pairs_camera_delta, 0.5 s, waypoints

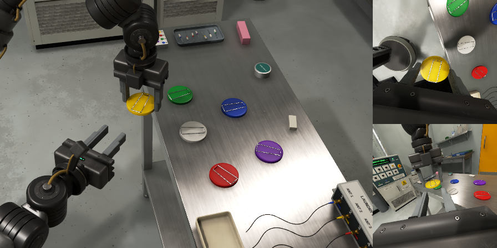R -156 24 1053, 46 -56 69, 88 37 -29, 33. L -103 -54 1160, -5 68 73, 94 28 -20, 68. Camera 948, 5 -68 -73

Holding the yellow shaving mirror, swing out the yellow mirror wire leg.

R: position x=+0 y=+0 z=+0 | L: position x=-13 y=+36 z=-36 rotation rx=-0.8 ry=+5.2 rz=+5.8 grip=-10
